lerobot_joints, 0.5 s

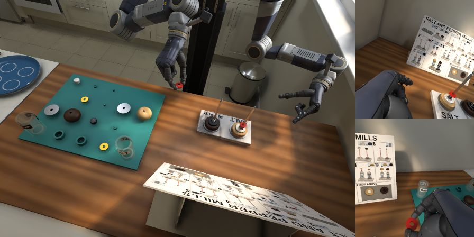R joints 21 46 -70 111 8 -98 99, 497 -23 1038, 25 39 -88, 85 -53 1, 9, tips 16 29 124, 16 62 125, 6 45 63, -11 43 57, -22 42 52. L joints 79 15 -18 84 71 -93 -12, 403 390 951, 30 -81 -50, -94 -34 0, 72, tips 15 12 123, 15 -106 124, 6 -44 74, -10 -40 66, -22 -39 59. Torso joints 653. Base. Camera 928 48 1463, -57 -8 -82, -24 97 7
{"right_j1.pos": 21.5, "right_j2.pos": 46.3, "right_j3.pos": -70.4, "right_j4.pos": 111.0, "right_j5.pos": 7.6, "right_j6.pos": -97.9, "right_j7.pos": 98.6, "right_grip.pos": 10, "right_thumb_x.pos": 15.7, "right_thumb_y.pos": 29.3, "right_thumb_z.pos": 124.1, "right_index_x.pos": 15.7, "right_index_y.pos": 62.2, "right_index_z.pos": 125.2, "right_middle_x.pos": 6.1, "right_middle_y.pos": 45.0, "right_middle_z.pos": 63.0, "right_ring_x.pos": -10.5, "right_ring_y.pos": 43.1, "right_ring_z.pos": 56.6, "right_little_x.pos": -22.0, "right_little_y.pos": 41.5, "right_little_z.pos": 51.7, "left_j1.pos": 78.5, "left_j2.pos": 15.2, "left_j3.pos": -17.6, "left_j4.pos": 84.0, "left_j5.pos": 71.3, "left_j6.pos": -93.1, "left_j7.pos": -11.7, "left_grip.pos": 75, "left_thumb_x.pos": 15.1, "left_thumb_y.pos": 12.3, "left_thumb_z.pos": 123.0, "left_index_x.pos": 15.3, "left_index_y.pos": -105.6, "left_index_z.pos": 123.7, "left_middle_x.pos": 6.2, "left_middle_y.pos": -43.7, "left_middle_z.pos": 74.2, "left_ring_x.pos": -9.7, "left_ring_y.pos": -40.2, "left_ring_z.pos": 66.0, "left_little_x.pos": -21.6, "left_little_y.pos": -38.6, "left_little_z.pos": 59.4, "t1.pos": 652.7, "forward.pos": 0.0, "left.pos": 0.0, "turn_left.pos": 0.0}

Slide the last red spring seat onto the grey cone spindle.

{"right_j1.pos": -1.3, "right_j2.pos": 54.4, "right_j3.pos": -64.4, "right_j4.pos": 96.4, "right_j5.pos": 6.9, "right_j6.pos": -103.4, "right_j7.pos": 109.9, "right_grip.pos": 0, "right_thumb_x.pos": 16.4, "right_thumb_y.pos": 37.4, "right_thumb_z.pos": 122.2, "right_index_x.pos": 16.8, "right_index_y.pos": 54.1, "right_index_z.pos": 122.5, "right_middle_x.pos": 6.1, "right_middle_y.pos": 45.0, "right_middle_z.pos": 63.0, "right_ring_x.pos": -10.7, "right_ring_y.pos": 43.3, "right_ring_z.pos": 56.2, "right_little_x.pos": -21.7, "right_little_y.pos": 41.5, "right_little_z.pos": 51.8, "left_j1.pos": 78.6, "left_j2.pos": 15.1, "left_j3.pos": -17.6, "left_j4.pos": 84.2, "left_j5.pos": 71.4, "left_j6.pos": -93.2, "left_j7.pos": -11.5, "left_grip.pos": 75, "left_thumb_x.pos": 15.1, "left_thumb_y.pos": 12.0, "left_thumb_z.pos": 123.1, "left_index_x.pos": 15.4, "left_index_y.pos": -105.7, "left_index_z.pos": 124.1, "left_middle_x.pos": 6.0, "left_middle_y.pos": -43.3, "left_middle_z.pos": 74.7, "left_ring_x.pos": -9.8, "left_ring_y.pos": -40.2, "left_ring_z.pos": 65.9, "left_little_x.pos": -21.4, "left_little_y.pos": -38.6, "left_little_z.pos": 60.0, "t1.pos": 652.0, "forward.pos": 0.0, "left.pos": 0.0, "turn_left.pos": 0.0}
